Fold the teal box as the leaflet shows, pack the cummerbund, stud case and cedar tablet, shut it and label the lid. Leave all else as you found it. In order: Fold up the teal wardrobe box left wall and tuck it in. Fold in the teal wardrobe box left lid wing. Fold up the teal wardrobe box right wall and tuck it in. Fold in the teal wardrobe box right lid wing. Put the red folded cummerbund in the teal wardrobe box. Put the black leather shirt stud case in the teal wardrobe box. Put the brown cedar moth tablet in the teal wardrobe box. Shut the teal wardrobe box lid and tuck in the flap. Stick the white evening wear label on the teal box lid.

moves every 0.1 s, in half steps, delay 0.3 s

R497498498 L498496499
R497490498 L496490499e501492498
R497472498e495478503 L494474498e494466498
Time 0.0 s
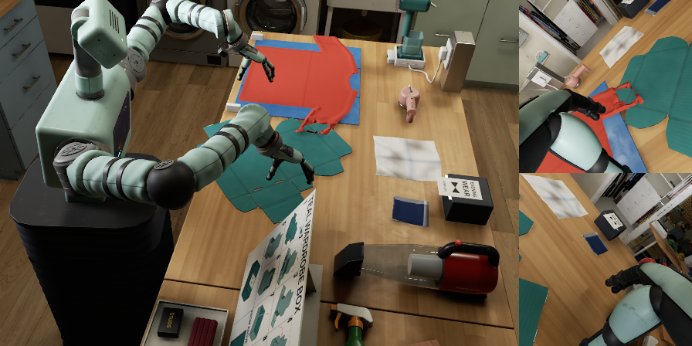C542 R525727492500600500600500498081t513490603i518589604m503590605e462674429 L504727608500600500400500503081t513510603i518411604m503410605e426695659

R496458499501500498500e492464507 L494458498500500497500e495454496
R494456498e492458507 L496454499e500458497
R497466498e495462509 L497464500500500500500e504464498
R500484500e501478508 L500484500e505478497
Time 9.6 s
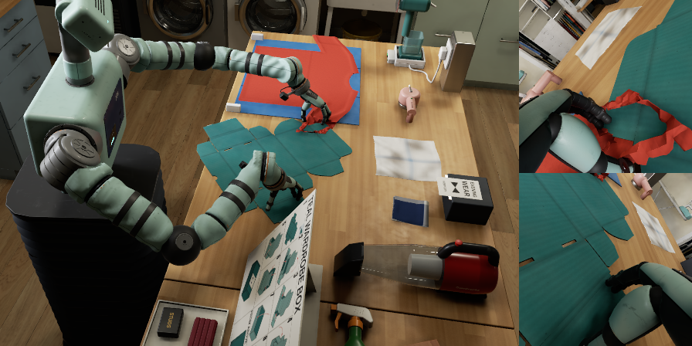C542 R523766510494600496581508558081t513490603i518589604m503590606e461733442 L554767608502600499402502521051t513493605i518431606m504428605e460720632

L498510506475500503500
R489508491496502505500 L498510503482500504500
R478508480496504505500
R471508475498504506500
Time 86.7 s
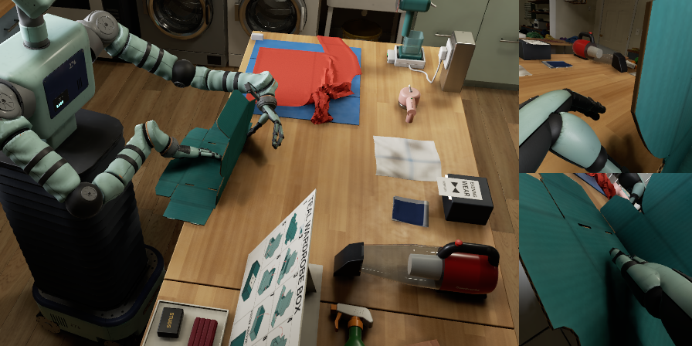C542 R457778556517599502598483513027t547587563i523622579m504632580e395740484 L509759571454557432420507560081t511511603i518411604m503410605e442740637

Lt502501500
Lt502500500
Ri500489511 Lt503500501
Rm501489513
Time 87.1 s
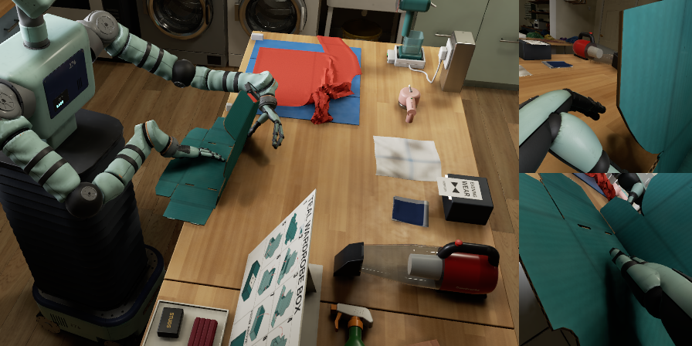C542 R458778556517598502598483513027t547587563i523621580m504631582e395740484 L509759571454557432420507559081t511510603i518411604m503410605e442740637

Rm501488513 Lt503499500
Rm501487514 L502498504502498501500
Rm500485515 L516508525501496506500
Ri499489511m500486515 L522516546500490510500t501501500
L492506542498482506500t499503500
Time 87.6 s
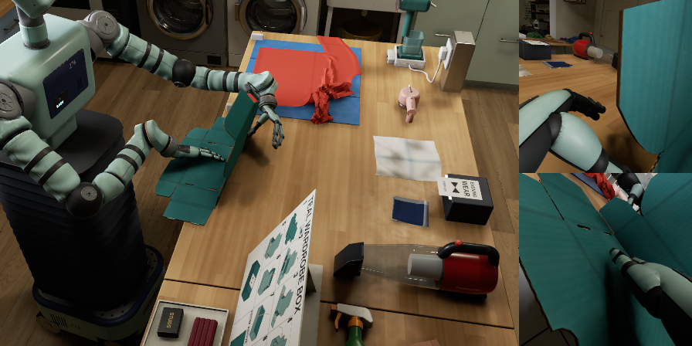C542 R458777556518598502598482513026t547587563i523621581m504631583e395740484 L509759571454557432420507559081t513508604i518411604m503410605e442740637

L453494527497476500500
Rm500485515 L433488501494474498500t498503499
L434490473495474496500t499503499
Rm501485514 L454496448495478496500t500503499
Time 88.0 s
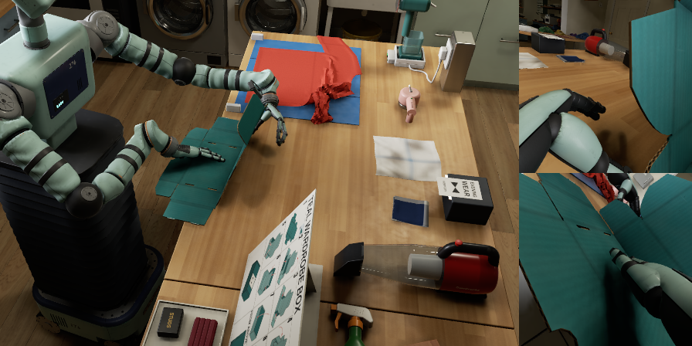C542 R458777556518598503597482513026t547587563i523620582m504631584e395740484 L510761579459555427414504551081t514508604i518411604m503410605e436745645

Ri500490509 L473502438495482493500
L471502462498486483500e458536485
Rm501486513 L461504495503490474500e445536502
Rm501485514 L460512509504494475500e444532509
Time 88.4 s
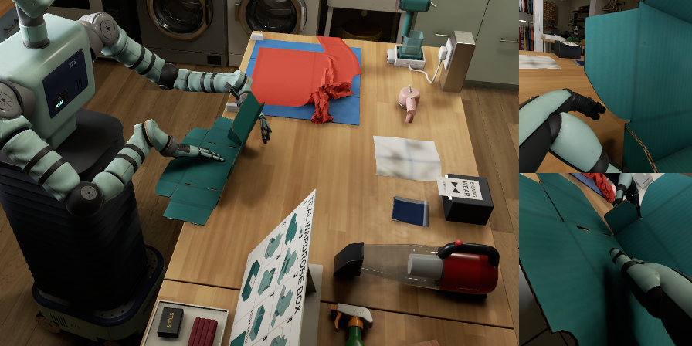C542 R458777556518598502597482513026t547587563i522620582m503630584e395740484 L499760572475553419406508534081t512511603i518411604m503410605e424755649

R493512499m501484514 L469520511503496480500
R490480500i500491509m501483515 L484530508
R480450502498500512500m501483514 L495532503t501499500
R446458513501496498500i500497503e496498492 L497520500501500498500
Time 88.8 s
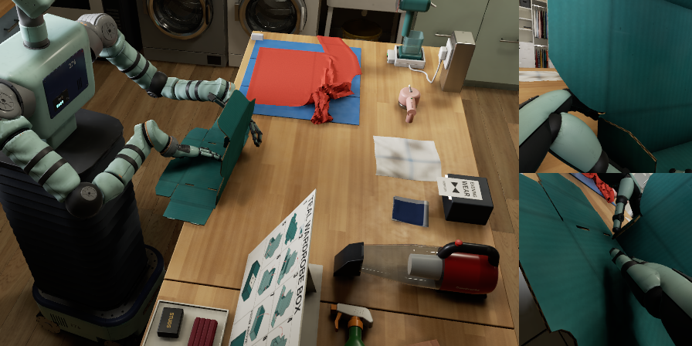C542 R458777556518598502597482513025t547587563i522620582m504630584e395740484 L492762571491557419407523527081t512512603i518411604m503410605e412762650

R410484523502490484500i500504496m500503498e472524488 Lt493498500
R396500525503486480500i500506494m499511492e456540488 Lt489499500
R396506525505484478500i500506494m499512490e453538488 Lt487499500
R399512525506480479500i500505495m500509492e457528484 Lt486499500
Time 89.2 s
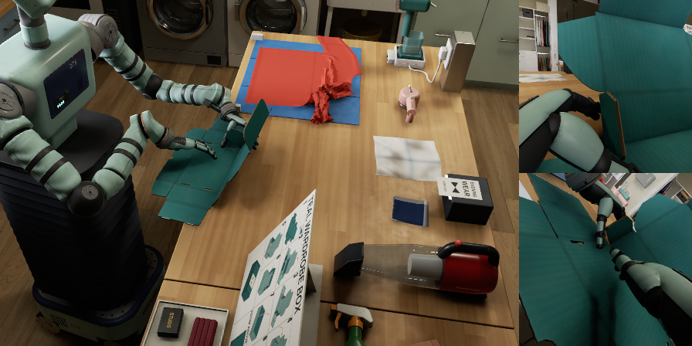C542 R450770559519598503597481515013t547587563i522612590m504614598e393741483 L491767572492558419407525527081t523511603i518411604m503410605e411762650

R405520524506474482500m500505495e463518479 L498508496t485498500
R420534521506474482500e469510475
R438548520506476482500e475506480 Lt484497500
R465564518508480486500e483504489 Lt483497499
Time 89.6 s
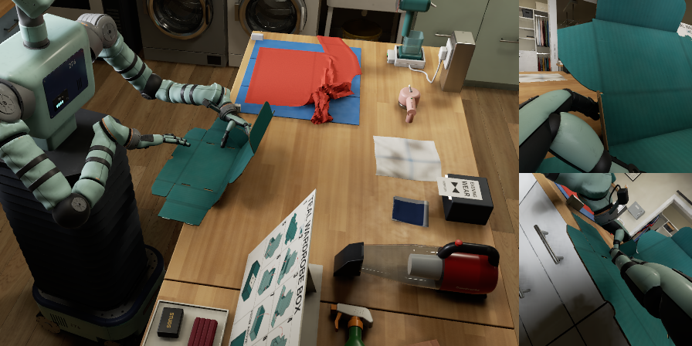C542 R428772565534593511589464527024t547587563i522620582m504628587e384748479 L490767572492558419407525527081t522510603i518411604m503410605e411762650

R493570515507486491500e493506499 Lt482496499
R525558510504492495500e511498509 Lt481496499
R551538507501496498500e526488513 L500508497t479494499
R567510499e535476507
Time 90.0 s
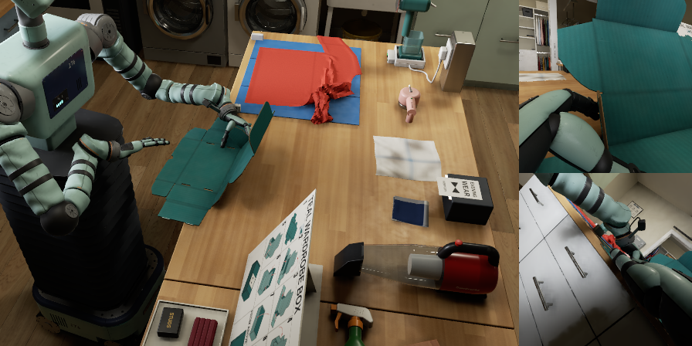C542 R417784570544587521578451539025t547587563i522620582m504629586e380750477 L490767572492558419407525527081t522510603i518411604m503410605e411762650

R569486493e537468501 Lt478494499
R541462497498502503500e530474498 Lt477494498
R510442500498506506500e518482499 Lt478494498
R503434502497510508500e516488505 Lt479494499
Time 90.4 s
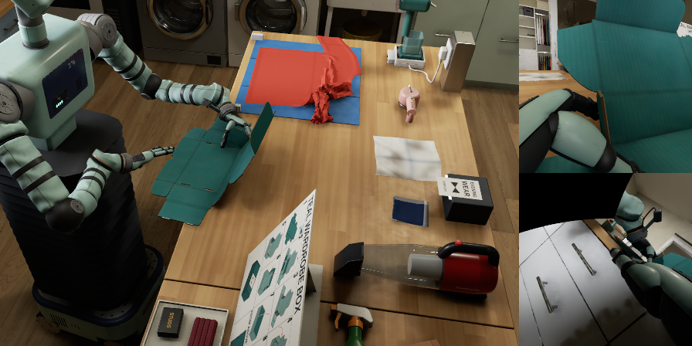C542 R429790571544586524576450541025t547587563i522620582m504629586e387745479 L490766572492558419407524526081t521509603i517410604m503410605e411762650

R509430502494514511500e519490515 Lt481495499
R519436502492518517500m500502498e524492524 Lt482495499
R530442501491520521500e528490532 Lt482496499i501501501
R540452498491520521500m497508491e530490536 Lt483498499
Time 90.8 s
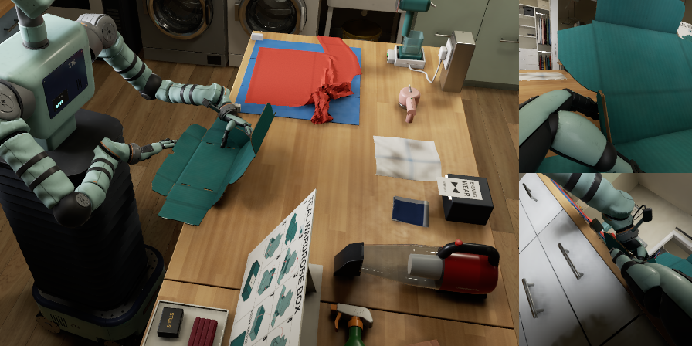C542 R432779571541589519581455537023t547587563i522620582m504624591e391742480 L490766572492558419406524526081t521509603i517410604m503410605e411762650

R547464496493522522500m496511488e529490538 Lt485501498i501502501
R552484498494524521500m496513487e526492541 Lt486503498
R550500498495524519500m495515486 Lt487507497
R532504498497516510500m495514485 Lt489509496
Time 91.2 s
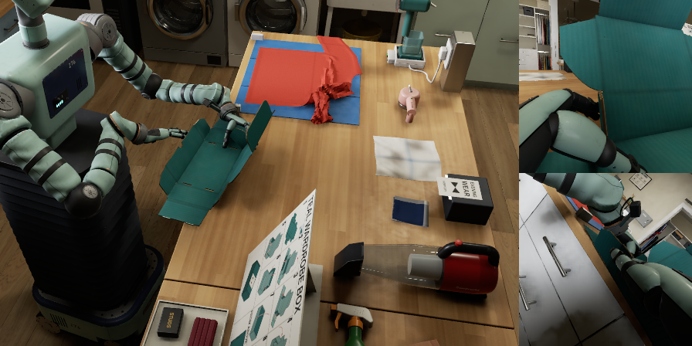C542 R439769570526596508592473527018t547587563i522620582m507616597e397740487 L491766572492558419407524526079t520501605i517410604m503410605e411762650

R508498499m494510487 Lt490511496
R467478512501508496500m494507491
R437454519502512491500m495503496
R447434489502516488500m497502497
